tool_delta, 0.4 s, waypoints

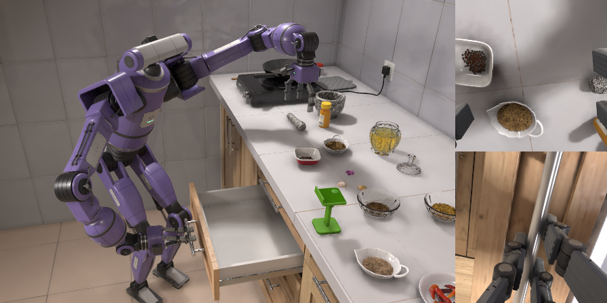R -149 1066 1287, 97 5 23, 5 -100 1, 12. L 289 610 1528, 0 100 0, -31 0 95, 128. Camera 1751, 0 47 88, 100 0 0

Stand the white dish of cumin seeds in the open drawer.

R500497467501500500489 L453467524500498467500
